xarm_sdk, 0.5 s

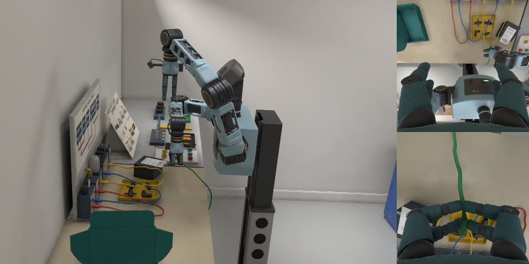R 291 -106 121, 0 0 -100, -14 99 0, 0, tips 19 -7 108, 19 6 107, -19 12 108, -19 -11 107. L 331 109 544, 0 0 -100, 0 -100 0, 112, tips 19 66 131, 19 -66 131, -19 -66 131, -19 66 131. Base. Camera 302 1826 1032, -5 -93 -35, -100 3 6
right.set_servo_cartesian([291.3, -106.0, 120.5, -179.9, 0.1, -171.8])
right.set_gripper_position(0)
right.move_thumb(18.5, -6.8, 107.9)
right.move_index(18.6, 5.6, 106.8)
right.move_middle(-18.6, 12.2, 107.7)
right.move_ring(-18.6, -10.6, 107.1)
left.set_servo_cartesian([331.1, 108.9, 544.5, 179.9, 0.1, 0.1])
left.set_gripper_position(850)
left.move_thumb(18.6, 66.1, 131.0)
left.move_index(18.6, -66.1, 131.0)
left.move_middle(-18.6, -66.1, 131.0)
left.move_ring(-18.6, 66.1, 131.0)
base.move(0.0, 0.0, 0.0)

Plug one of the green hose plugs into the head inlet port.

right.set_servo_cartesian([291.2, -105.9, 120.7, -179.9, 0.1, -171.8])
right.move_thumb(18.6, 9.4, 91.4)
right.move_index(18.6, -15.6, 82.4)
right.move_middle(-18.6, -11.1, 82.1)
right.move_ring(-18.6, 11.9, 81.8)
left.set_servo_cartesian([331.1, 109.0, 544.5, 179.9, 0.1, 0.1])
base.move(-0.1, 0.3, 0.0)
